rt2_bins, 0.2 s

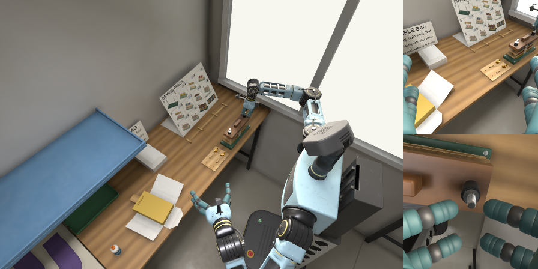R 427 -451 135, 0 -1 -100, -8 -100 1, 20, tips 19 -18 109, 19 18 109, -19 18 109, -19 -18 109. L 394 237 404, 58 -75 -33, -79 -61 -1, 112, tips 19 66 131, 19 -66 131, -19 -66 131, -19 66 131. Base. Camera 260 596 1231, 26 -56 -78, -92 -40 -1

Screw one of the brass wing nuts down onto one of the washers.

0 128 128 133 128 128 128 209 128 128 128 128 128 128 128 128 128 128 128 128 128 128 128 128 128 128 0 128 128 128 128 128 128 128 128 128 128 128 128 128 128 128
